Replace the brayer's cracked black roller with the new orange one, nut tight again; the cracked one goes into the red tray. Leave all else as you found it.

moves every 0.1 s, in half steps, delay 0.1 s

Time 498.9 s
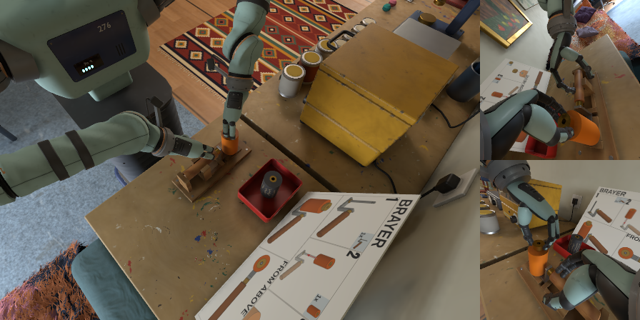C562 R479637331514584552591509461040t513513605i518565605m504566605e392582275 L499633342500600501518499598019t513477604i518444606m503447604e513546423

L497502502498550501500
L497502502500564500500
L497502502500588500500
L496502501499606503500
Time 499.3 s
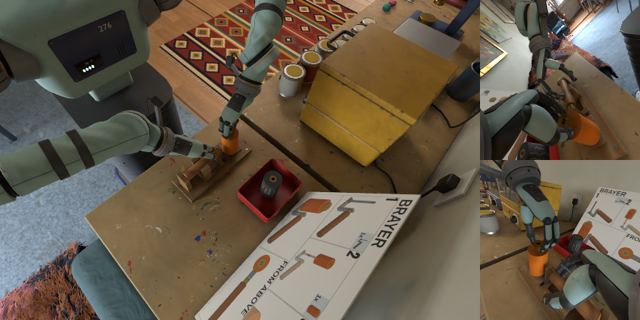C562 R479637331514584552591509460040t513513605i518565605m504566605e392582275 L499633342501600501560499580019t513477604i518444606m503447604e521562427

L496500501499610503500e512574435
L497500499500590500500t500493499i499505499m500501500e505562437
L497502499500552500500t500501500i500501500m500501500
Li500499500m500499500e500520481
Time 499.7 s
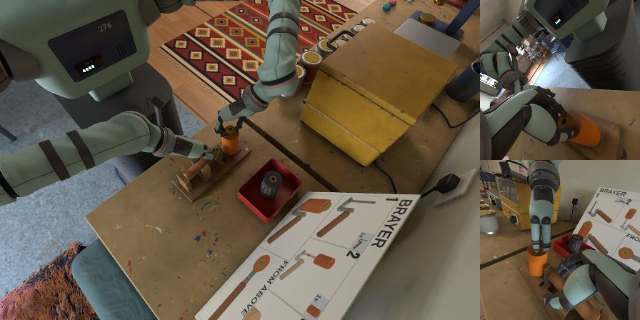C562 R479637331514584552591509461040t513513605i518565605m504566605e392582276 L499632342499600500597501526019t513477604i518444606m503447605e524577417

L495502503501496497500t500501500i500499500m500498500
L498502504501464497500t500501500i500498500m500497500
L499502503502424499500t500502500i500497500m500497500
L499502503500400500500t500506499i500494499m500493500
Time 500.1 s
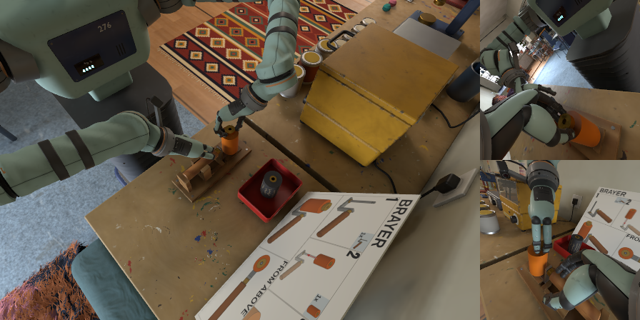C562 R479637331514584552591509461040t513513605i518565605m504566605e392582276 L498633342500600500593500538024t513480605i518442606m503444605e525579418

L499502503499392498500i500496499
L498500501499394498500t499503500
L498500501498402501500m501498500
L496500501498408501500
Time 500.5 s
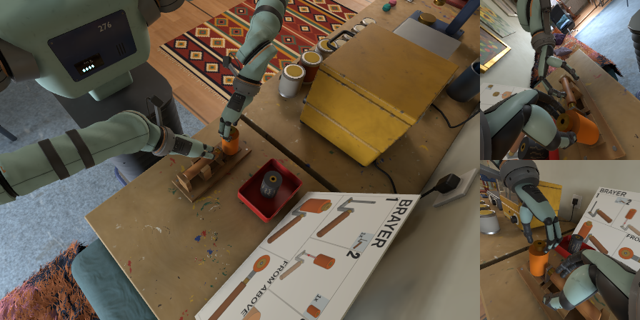C562 R479637331514584552591509461040t513513605i518565605m504566605e392582275 L499633342501600501538499592035t513485604i518437605m503438605e524571430

L494500502500410500500t500499500
L496500501499410498500
L498500501499402498500
L497500499499394498500
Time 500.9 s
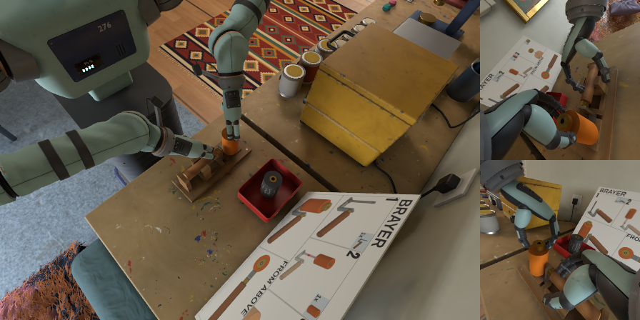C562 R479637331514584552591509461040t513513605i518565605m504566605e392582275 L498633343499600501470498595034t513484604i518437605m504437605e522564429

L497500499501392497500e469454401
L497500499501392497500
L497500499501390494500e433434386
L497500499502390496500t500499500
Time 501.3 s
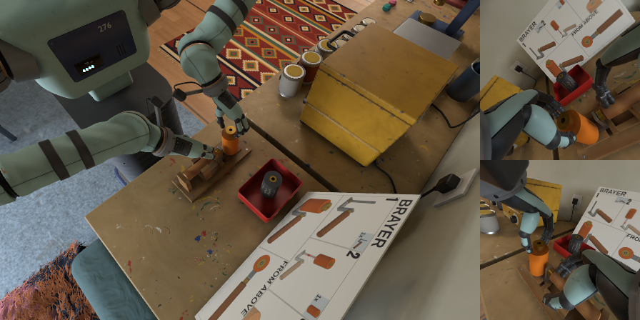C562 R479637331514584552591509461040t513513605i518565605m504566605e392582275 L498633342497600500410498543034t513484604i518437605m504437605e516556410

L497500502505396497500t500495500i499504500m500504500e396430398
L496502505505402497500e354414400
L500496500501418494500t500496500i500504500m500504500e361434421
L502496499499448496500t500496500i500504500m500504500e416472455
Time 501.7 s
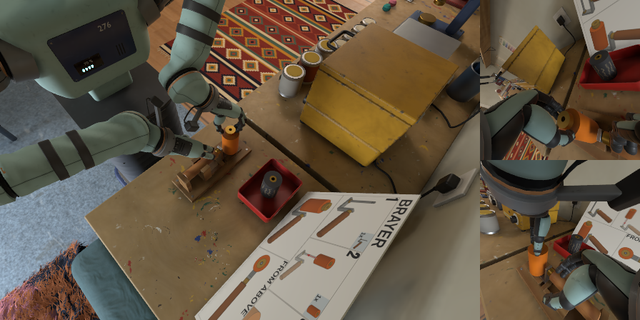C562 R479637331514584552591509461040t513513605i518565605m504566605e392582276 L498633343498600501403498476028t513481604i518440605m504440605e493539388

L500498500499476498500i500499500m500504500
Lt500496500m500504500
L502500503500498500500t500497499i500503499m500500499
Lt501492498i500507499m500501499
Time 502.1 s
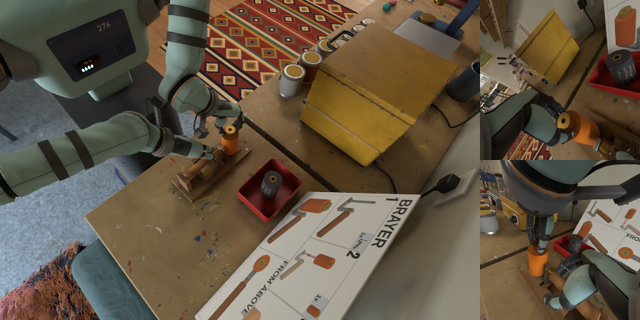C562 R479637331514584552591509461040t513513605i518565605m504566605e392582276 L498633342499600500412500453023t513478605i518440605m504444605e482536382

Lt500495499i500504500m500500499
hold
Lt501495499i500504499
L502500503t501493498i500505499m500501500
hold
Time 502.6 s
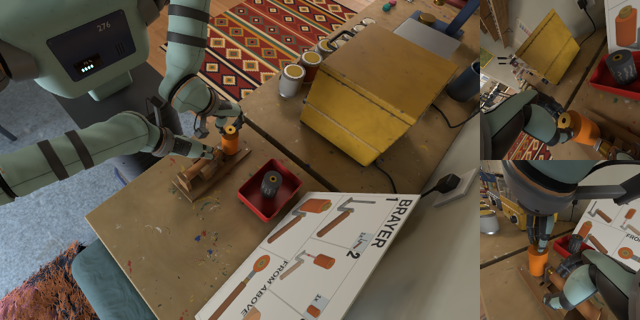C562 R479637331514584552591509461040t513513605i518565605m504566605e392582276 L498632342500600500412500453022t513477604i518442605m504443604e482536382

Lt501491498i499506499m500503500
hold
Li499507499
hold
R499508503 L499500503500506500500
R499516503 L499500503500518500500
